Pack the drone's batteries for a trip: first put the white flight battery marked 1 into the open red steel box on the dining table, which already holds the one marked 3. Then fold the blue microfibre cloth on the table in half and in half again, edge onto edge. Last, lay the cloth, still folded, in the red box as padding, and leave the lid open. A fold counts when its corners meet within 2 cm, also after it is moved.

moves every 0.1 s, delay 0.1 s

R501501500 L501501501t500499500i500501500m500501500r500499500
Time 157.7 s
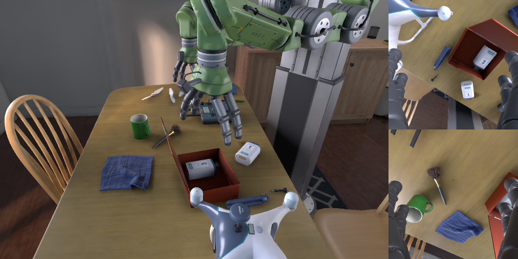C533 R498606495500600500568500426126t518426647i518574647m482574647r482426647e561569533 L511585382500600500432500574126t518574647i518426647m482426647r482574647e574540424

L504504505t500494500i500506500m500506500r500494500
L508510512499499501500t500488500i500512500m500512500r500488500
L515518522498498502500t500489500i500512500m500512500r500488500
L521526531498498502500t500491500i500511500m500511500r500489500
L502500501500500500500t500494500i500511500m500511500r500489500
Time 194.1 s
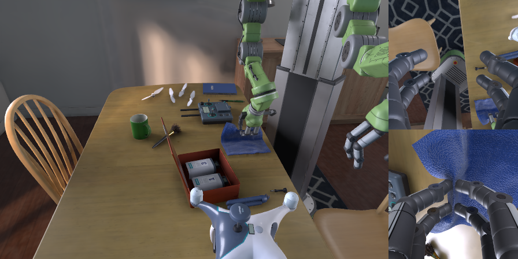C533 R558655481490588546518547414000t518493647i518509645m482507647r482491647e564588528 L606599364499600500401499510067t518541646i518459647m482458647r482542646e624559436

R503514486511499502500
R503515487508499502500
R503515489506499501500
R502514492504499501500t500530481i500462474m500460470r500541470
R501510496t500522487i500470482m500469480r500533479
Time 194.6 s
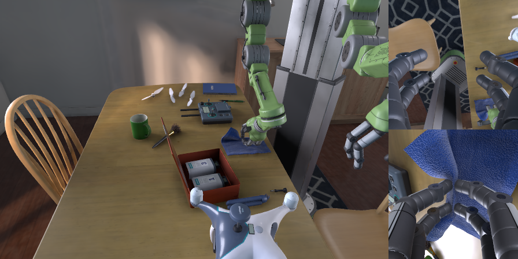C533 R559660474486578561517563424000t519493647i518508645m482507647r482490647e565585508 L606599364499600500401499510067t518541646i518459647m482458647r482542646e624559436

Rt500507496i500488495m500489494r500514493
Rt500496500i500503501m500504500r500499499
Rt500495500i500505501m500507500r500497499
Rt500495499i500506501m500507500r500496499
Ri500504501
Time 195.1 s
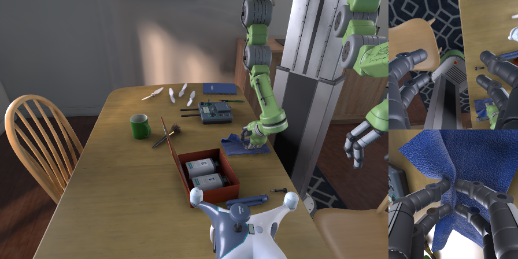C533 R560662473486577562517564425006t519489647i518510646m482510646r482489647e565585504 L606598365499600500400499510067t518541646i518459647m482458647r482542646e624559436

Rt500499500i500501500m500501500r500499500
Rt500498500i500503500m500502500r500497500
hold
Rt500497500i500504500m500503500r500496500
Rt500496500i500504500m500504500r500496500
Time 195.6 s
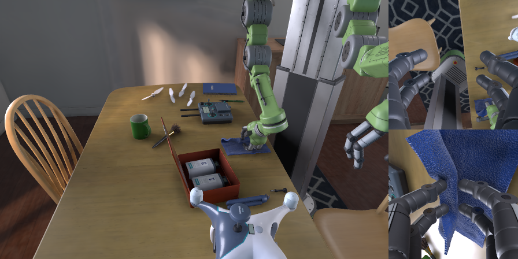C533 R560662472486577562517564425015t519485646i518515646m482515646r482485646e565585505 L606599364499600500400499510067t518541646i518459647m482458647r482542646e624559436

hold
hold
Rt500497500i500503500m500503500r500497500
R501502500i500503500m500503500r500497500
hold
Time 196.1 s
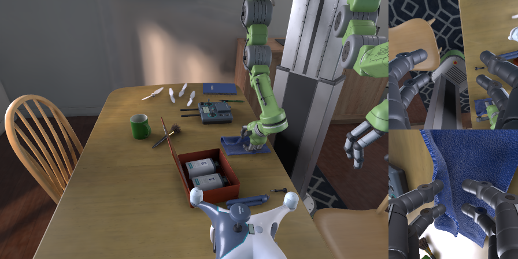C533 R560662472486577562517564425023t519480646i518519646m482519646r482481646e565585505 L606599364499600500401499510067t518541646i518459647m482458647r482542646e624559436

hold
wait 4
R499503500
hold
R500503501
hold
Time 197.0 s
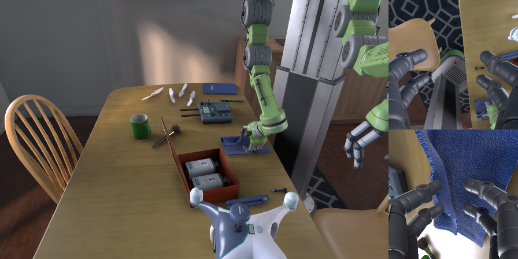C533 R559662472486577562517564425027t519478646i518522646m482522646r482479646e565585504 L606599364499600500401499510067t518541646i518459647m482458647r482542646e624559436

hold
Rt500499500i500501500m500501500r500499500
R500499500497500499500t500493500i500507500m500507500r500493500
R500495501493500498500
R500490502488501497500m500506500r500494500
R499488505484502497500
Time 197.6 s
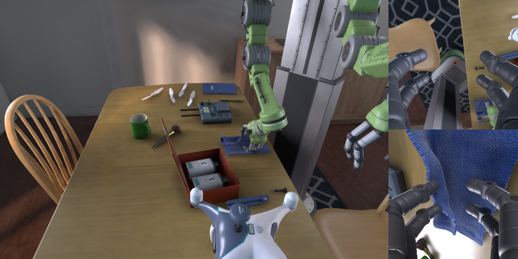C533 R560661472487580559518560422037t519473646i518526647m482526647r482474646e565586508 L606599364499600500401499510067t518541646i518459647m482458647r482542646e624559436

R498488507482503496500
R498490510481503496500
R498492512482503496500
R498495513483503497500
R498497511486503498500
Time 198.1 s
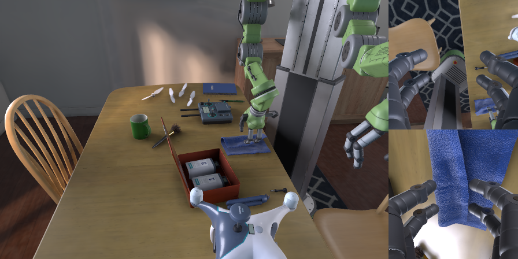C533 R559655475495595532517532407041t519471646i518529647m482529647r482471646e564589532 L606598365499600500401499510067t518541646i518459647m482458647r482542646e624559436

R499498508491502499500
R500500505495501499500
hold
R500502501500500500500
hold
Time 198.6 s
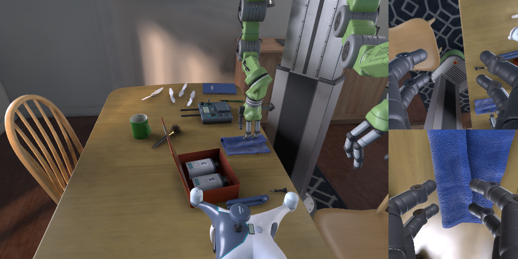C533 R559654478498599517515517403041t519471646i518529647m482529647r482471646e564589544 L606598365499600500400499510067t518541646i518459647m482458647r482542646e624559436

hold
hold
hold
R501501502
hold
hold
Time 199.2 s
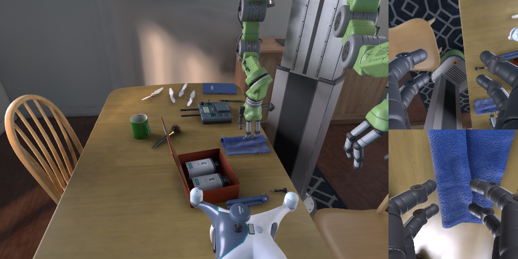C533 R559654478498598518515518403041t519471646i518529647m482529647r482471646e564589544 L606598364499600500401499510067t518541646i518459647m482458647r482542646e624559436

R500501501
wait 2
R502503502497499500500
R504506504493498499500
R506510506489498498500
R507512508486497498500
R507513507486497498500
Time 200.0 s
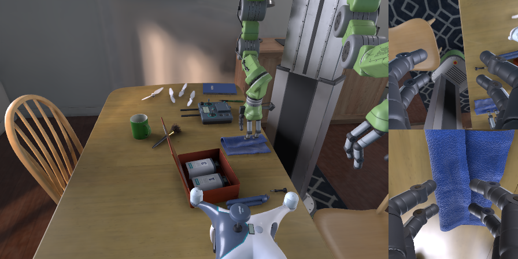C533 R560655478499600509517510402041t519471646i518529647m482529647r482471646e564589550 L606599364499600500401499510067t518541646i518459647m482458647r482542646e624559436

R506512505489498498500
R504513501493499498500
R502513497
R501510492499501500500
R501506488499503500500
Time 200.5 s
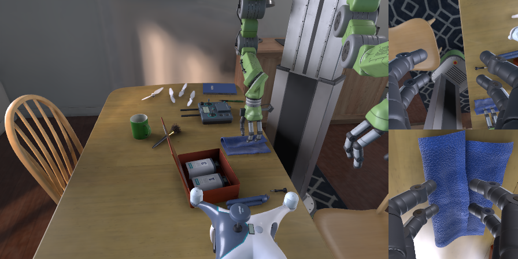C533 R563661479502600494520493402041t519471646i518529647m482529647r482471646e564587559 L606598365499600500400499510067t518541646i518459647m482458647r482542646e624559436

R501503486499504500500
R501502485500503500500
R501502486500503500500
R501502487500503500500
R501501492
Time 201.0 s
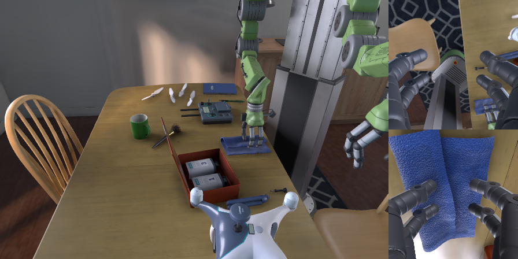C533 R563663472501600493515493401041t519471646i518529647m482529647r482471646e564589552 L606598364499600500401499510067t518541646i518459647m482458647r482542646e624559436

hold
R500501501
hold
R500501502
R500499503502498501500
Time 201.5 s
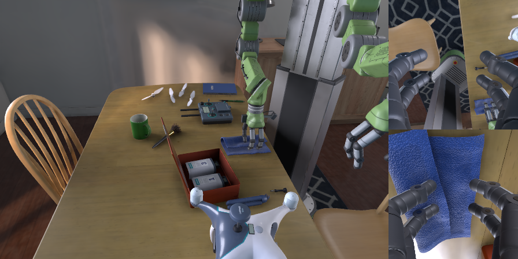C533 R563663470501600493513493401041t519471646i518529647m482529647r482471646e564589550 L606598364499600500401499510067t518541646i518459647m482458647r482542646e624559436

R499496505504496501500
R498495507506493501500
R497495509508492501500
R496500508506493502500
R496506507504495501500
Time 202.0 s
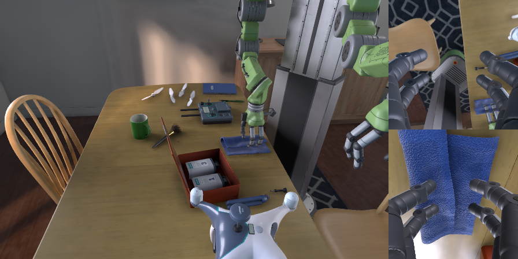C533 R562661473500600502523502403041t519471646i518529647m482529647r482471646e564589548 L606599364499600500401499510067t518541646i518459647m482458647r482542646e624559436

R497510505
R499511502501499500500
R500511501
R500509501
R500506501
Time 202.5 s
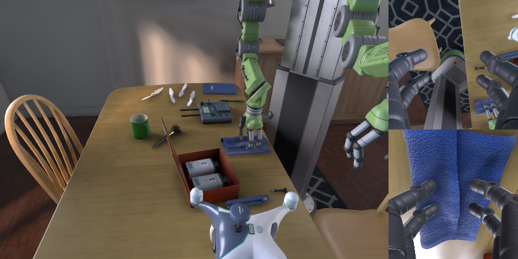C533 R561665474499600505526505404041t519471646i518529647m482529647r482471646e564589547 L606598364499600500400499510067t518541646i518459647m482458647r482542646e624559436

hold
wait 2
R500501502i500498500m500499500r500501500
R499501503t500509498i500487497m500487497r500512497
R499501504t500519494i500472490m500472490r500527491
R499501504t500529488i500461480m500460480r500540481
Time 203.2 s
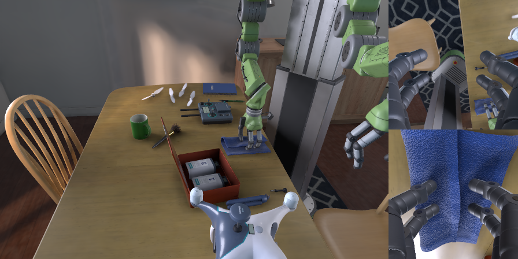C533 R561666475499600505526505404036t519473646i518526646m482526646r482474646e564589547 L606599364499600500401499510067t518541646i518459647m482458647r482542646e624559436

R500502504t500526489i500466482m500466482r500534482
R500502505t500515494i500482492m500479490r500522490
R500501505t500512496i500486495m500485495r500516494
R499501504t500512496i500486495r500515494
R499501504m500485494
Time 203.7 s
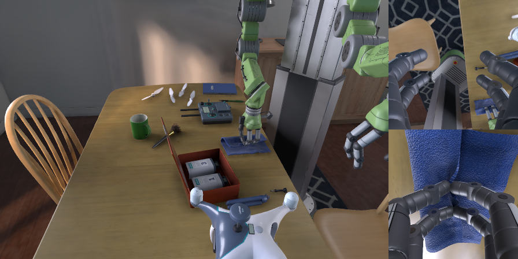C533 R560666476499600505526505404000t518490642i518504640m482505640r482495641e564589549 L606598364499600500401499510067t518541646i518459647m482458647r482542646e624559436

R499501504t500515494i500484492m500482491r500518491
R499501504i500483491
R499501504t500518491i500479488m500478488r500522488
R500502504t500521488i500474484m500474484r500527483
R500502504t500522487i500472482m500472482r500529482
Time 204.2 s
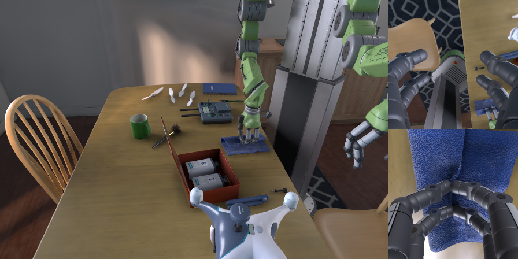C533 R560666478499600505526505404000t519491644i518504642m482505642r482494642e564589550 L606598364499600500400499510067t518541646i518459647m482458647r482542646e624559436

R500501504t500524486i500471481m500471481r500530480
R499501504m500470480
Ri500471480r500530480
R500502502i500470480
hold
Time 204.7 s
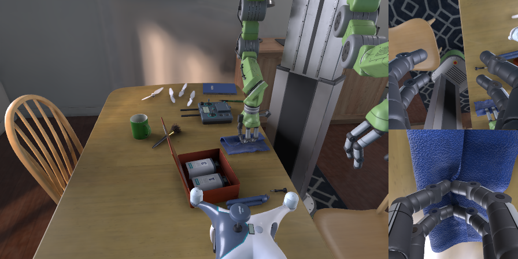C533 R559666479499600505526505404000t519491644i518504642m482504642r482495643e565589552 L606598364499600500401499510067t518541646i518459647m482458647r482542646e624559436

Rr500531479
Rt500525485
Ri500470479
R500500501
R501495499501501501500
R501491495503501501500
R502491489505502502500
R503493484506504502500
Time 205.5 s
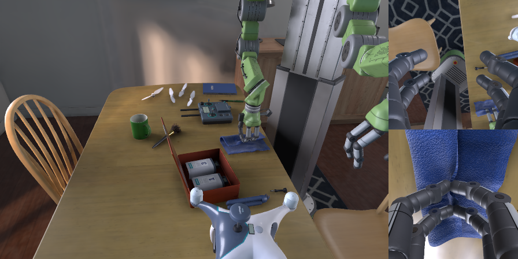C533 R560663478498600508525508404000t519491645i518503642m482504642r482495643e564589550 L606598365499600500400499510067t518541646i518459647m482458647r482542646e624559436

R503496483506504502500
R502499485506503501500
R501500491
R501500497501501500500
Rm500469479
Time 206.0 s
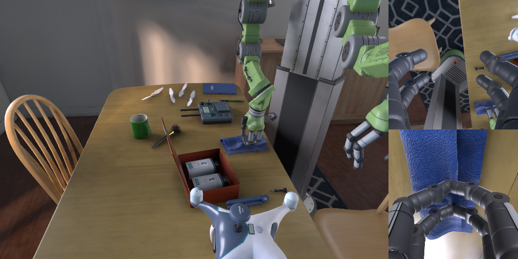C533 R560661471496599517520517404000t519494644i518502641m482504642r482495643e564590538 L606599364499600500401499510067t518541646i518459647m482458647r482542646e624559436

Rr500532479
Rt500497502i500506505m500505504r500495504
Rt500500502i500504505m500503504r500498504
Ri500503504m500501503r500499503
Rt500504501i500499502m500498501r500503501
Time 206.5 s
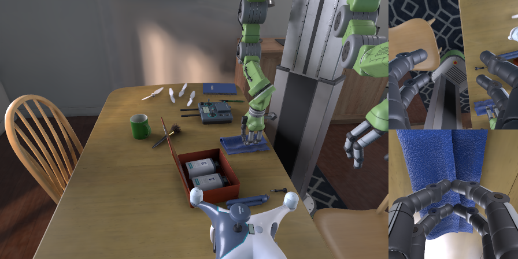C533 R561661471496599517520517403000t519491646i518506646m482507646r482492646e564590537 L606598364499600500400499510067t518541646i518459647m482458647r482542646e624559436

Rt500505500i500496500m500496500r500505500
R501502499t500503499i500498499m500498499r500503499
R502503494499501500500t500509496i500488495m500488495r500513495
R502502494499502500500t500505498i500493497m500493497r500508497
Rr500507497
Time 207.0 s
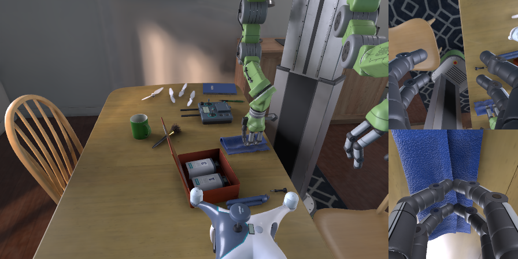C533 R561662470496599516519516403000t519494647i518505647m482506647r482494647e564590536 L606598365499600500400499510067t518541646i518459647m482458647r482542646e624559436

hold
R500501502t500504498i500495498m500494498r500505497
R500500505498499500500t500496499i500503499m500503499r500497499
R500499508496497499500t500484500i500517500m500516500r500484500
R500499509495497498500t500480500i500524500m500524500r500477500
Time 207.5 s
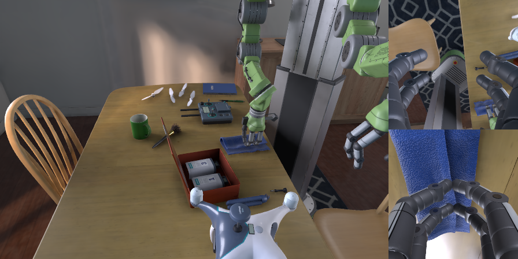C533 R561661470496599514519515403000t519491647i518507646m482507646r482492647e564590537 L606599364499600500401499510067t518541646i518459647m482458647r482542646e624559436

R500499509495497499500t500481500i500522500r500479500
R500499510495497499500i500513500
R500500510496497499500t500496500i500505500m500504500r500495500
R500502509496497499500
R500504507496497499500
